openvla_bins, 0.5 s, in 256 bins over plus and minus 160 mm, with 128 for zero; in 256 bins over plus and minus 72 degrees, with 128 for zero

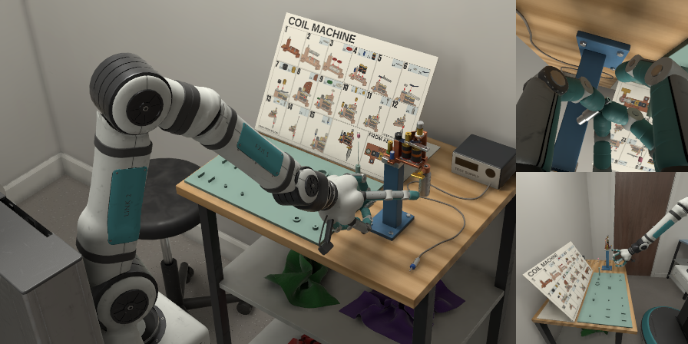R 221 74 1720, 61 19 76, -30 -84 45, 3, tips 0 -10 131, 33 -11 148, 5 6 131, -7 10 131, -112 -36 130. Base. Camera 1162, -6 -80 -59

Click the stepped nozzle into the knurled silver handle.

189 140 99 137 129 60 0 128 128 128 128 128 128 128 128 128 128 128 128 128 128 128 128 128 128
